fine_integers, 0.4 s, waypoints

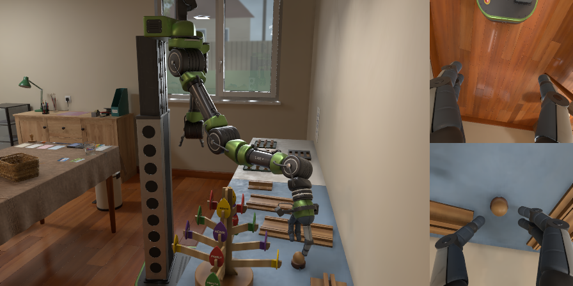R 491 -704 858, -1 5 -100, -19 98 5, 57, tips 0 -38 145, 12 36 147, -12 37 146. L 17 421 887, 0 0 -100, -100 0 0, 126, tips 0 75 145, 12 -74 147, -12 -74 147. Base. Camera 273 -1616 1404, -5 97 -24, 100 5 0
49121,-70360,85781,2973,-31230,-793,5695,0,-3758,14524,1152,3636,14653,-1151,3659,14624,1692,42141,88714,22205,-22203,-26,12610,0,7519,14543,1152,-7409,14653,-1151,-7409,14653,0,0,0

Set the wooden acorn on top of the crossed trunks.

48923,-70619,82011,2968,-31231,-807,5745,0,-3782,14526,1152,3626,14651,-1151,3645,14599,1690,42125,88718,22210,-22208,-18,12610,0,7519,14542,1152,-7410,14652,-1152,-7410,14652,-2,1,0
